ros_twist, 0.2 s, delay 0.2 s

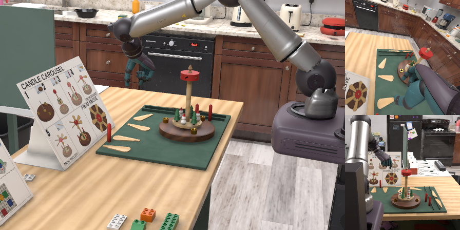R 660 -60 222, 29 -7 -95, -47 -88 -8, 28, tips 15 17 124, 15 77 125, 6 43 74, -10 40 66, -21 39 60. Base. Camera -16 1450 689, 31 -89 -33, -94 -35 4

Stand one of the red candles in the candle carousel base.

twist: {linear: {x: 0.095, y: 0.089, z: -0.149}, angular: {x: -0.16, y: -0.01, z: 0.31}}
gripper: {position: 0.028}
thumb: {thumb_x: 0.000, thumb_y: 0.000, thumb_z: 0.000}
index: {index_x: 0.000, index_y: 0.000, index_z: 0.000}
middle: {middle_x: 0.000, middle_y: 0.000, middle_z: 0.000}
ring: {ring_x: 0.000, ring_y: 0.000, ring_z: 0.000}
little: {little_x: 0.000, little_y: 0.000, little_z: 0.000}
cmd_vel: {linear: {x: 0.000, y: 0.000}, angular: {z: 0.00}}
